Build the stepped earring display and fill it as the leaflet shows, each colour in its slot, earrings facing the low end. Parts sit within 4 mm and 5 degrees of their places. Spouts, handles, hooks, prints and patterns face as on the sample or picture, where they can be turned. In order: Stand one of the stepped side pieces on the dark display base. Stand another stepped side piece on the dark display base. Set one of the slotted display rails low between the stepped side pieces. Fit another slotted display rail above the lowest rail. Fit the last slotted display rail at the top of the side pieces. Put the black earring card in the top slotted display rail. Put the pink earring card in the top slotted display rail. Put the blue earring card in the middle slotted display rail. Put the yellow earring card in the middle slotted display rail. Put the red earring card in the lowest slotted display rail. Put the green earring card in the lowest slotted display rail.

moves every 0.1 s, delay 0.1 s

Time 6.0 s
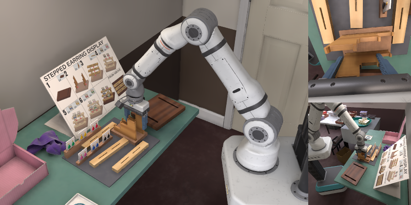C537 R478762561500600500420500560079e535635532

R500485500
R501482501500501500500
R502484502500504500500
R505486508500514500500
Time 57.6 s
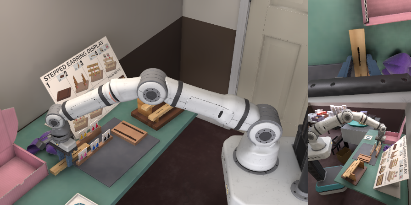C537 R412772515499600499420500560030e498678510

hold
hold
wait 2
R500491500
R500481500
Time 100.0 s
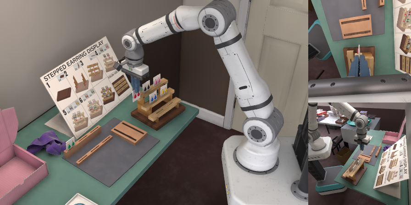C537 R482728575501600498424502564002e548627531

R541519516500501499500
R535529514
R527536510500501499500
R520537507500501499500
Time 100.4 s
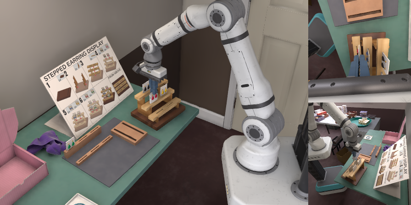C537 R498738582502600498425503566002e555625534

R513529505
R507519503
R503509501
hold
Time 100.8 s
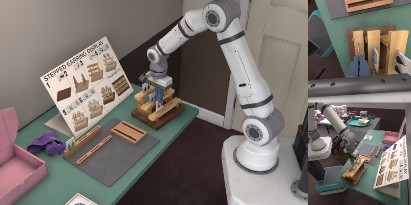C537 R503749584503600498425503566002e552627539

hold
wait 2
R499501500
R499502500500501500500
R500504499
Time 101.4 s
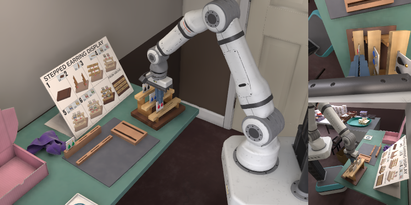C537 R503750584503600498425503566002e552628539

R501505499
R501506500
R500505500
R500504500
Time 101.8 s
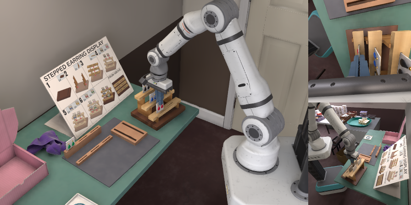C537 R503752584503600498426503567002e551629540

R500503499
R501502500
hold
hold
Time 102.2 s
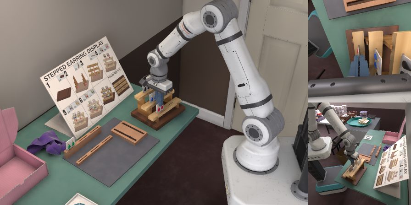C537 R503753584502600498426503567002e551629540

hold
hold
R500500500500500500513
hold
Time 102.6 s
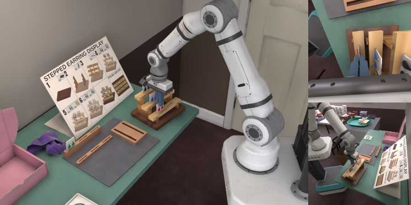C537 R504753584502600498426503567002e551629540

hold
hold
hold
hold
R498496497500500500506
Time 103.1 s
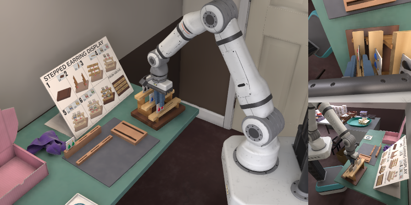C537 R503753584502600498426503567015e551629540

R494488493
R489483487500499500500
R483481480
R477483473500499500500
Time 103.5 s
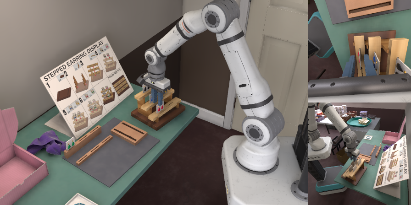C537 R500748579503600498425503566021e551627537

R470488467500499501500
R464493464500499501500
R461496463500499500500
R458499464500498500500
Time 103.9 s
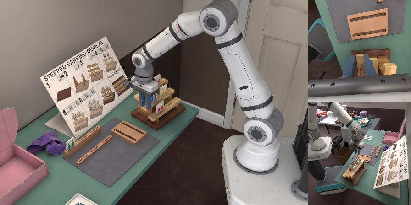C537 R487743565502600498424503565021e549626530

R456501465500498501500
R455504467
R453505469500499501500
R452505471
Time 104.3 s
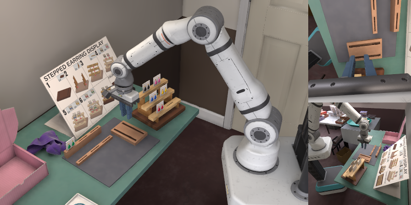C537 R468744550502600499423502564021e538630524

R451506473500498501500
R450506476
R449507478500499501500
R448507481500499501500
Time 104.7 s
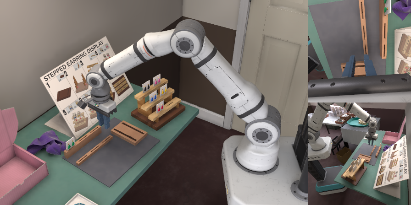C537 R446746538501600499421502562021e525639520

R448507483500498501500
R451507486
R456507488500499501500
R464505492
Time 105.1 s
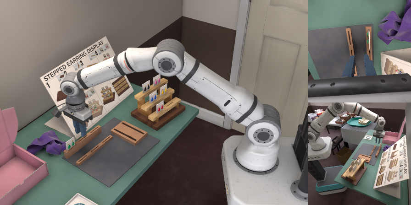C537 R424749531501600499420501560021e511655517

R475503495
R486501498
R495500499
hold
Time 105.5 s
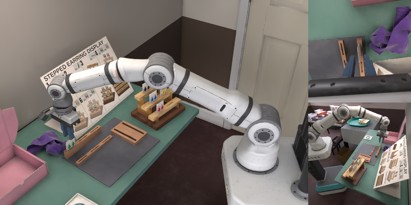C537 R415751529501600499420501560021e503667516

hold
hold
hold
R500505501500499501500
R500510501
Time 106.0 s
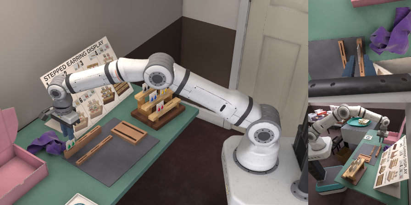C537 R415751529500600499420501560021e503667516

R500512500
R500510500500500500479
R501507500
R501504500
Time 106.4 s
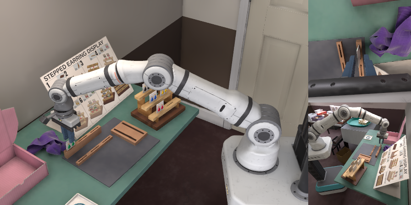C537 R415755529499600499419500559021e503668516

hold
hold
R500500500
hold
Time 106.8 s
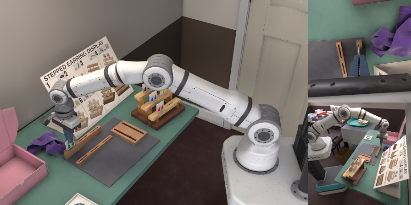C537 R415756529499600499419500559002e502668516

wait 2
R500491500
R502482501
R510476507
R520475513
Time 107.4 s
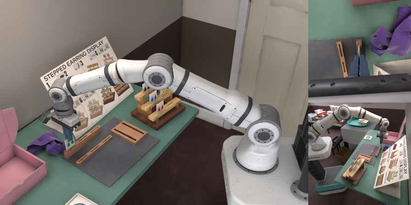C537 R415753529499600499419500559002e503667516

R528474519500501499500
R535475523
R539476526500501499500
R542477528
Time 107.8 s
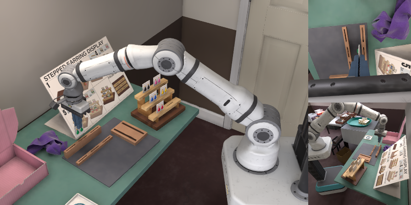C537 R426742537500600499420500560002e512653519

R544479529500501500500
R545481530500502500500
R545482530500502499500
R545483530
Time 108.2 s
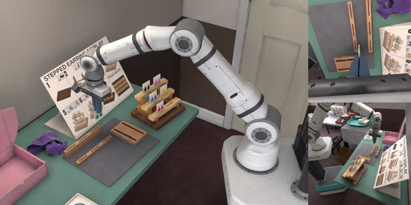C537 R445733549499600499421500562002e527639524

R545485530500501499500
R545486530499501499500
R546489530499501499500
R546491531500501499500
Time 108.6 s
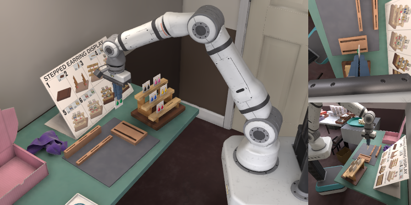C537 R464726563500600498422501563002e541630527

R547494531500501499500
R547497531500501499500
R546503531500502499500
R546508531
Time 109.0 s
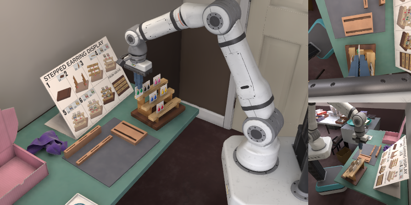C537 R485724576501600498423502564002e552624530

R544515529500501499500
R540520527
R534527523500501499500
R529531519
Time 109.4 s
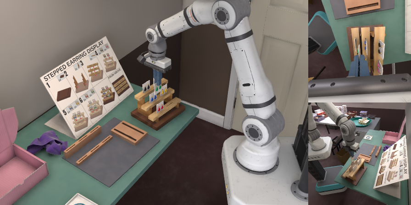C537 R503730589501600497424503565002e559623535

R523534515
R516533511
R509527506
R504518503
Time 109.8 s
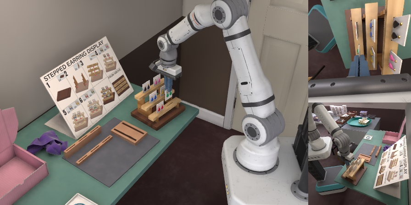C537 R514744596502600497425504566002e558627543

R502509500
hold
R500500500
hold
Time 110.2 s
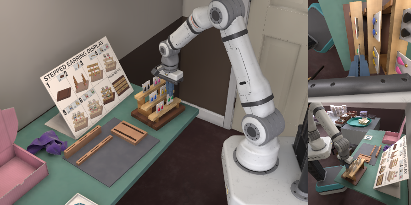C537 R515749597502600497425503566002e557628545

hold
R500500500500501500500
R500502500
R500504500
R500506500
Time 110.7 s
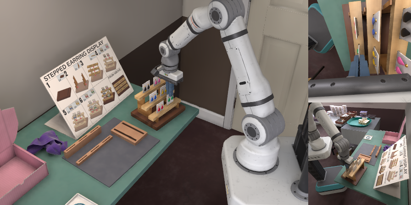C537 R515750597502600497425503567002e557629545

R500506500
R501505499
R501503499
R500503500
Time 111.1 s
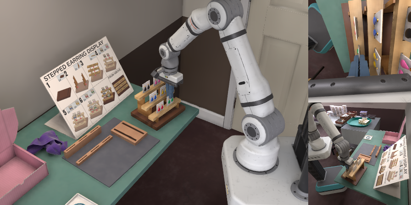C537 R515752597502600497425503567002e556629546

hold
hold
hold
R500500500500500500513
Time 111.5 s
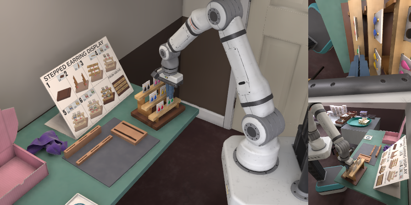C537 R515753597502600497425503567002e556630547

hold
hold
hold
R500497500
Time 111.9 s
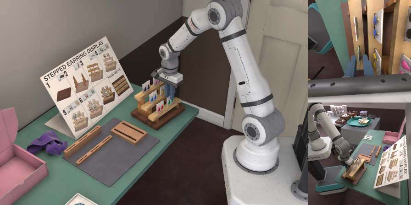C537 R515753597502600497425503567015e556630547

R500491500
R500479500
R500464499
R500455492500500500525
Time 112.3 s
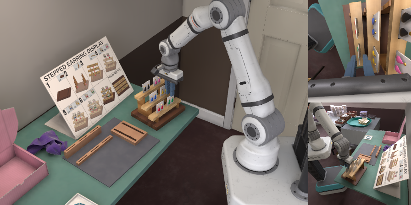C537 R515746597502600497425503567015e558628545

R501452482
R500451473
R500452467
R500460469
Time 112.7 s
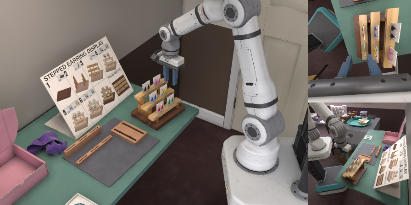C537 R515725588502600498425503567040e566620532

R501474479
R500487490
hold
R500499499
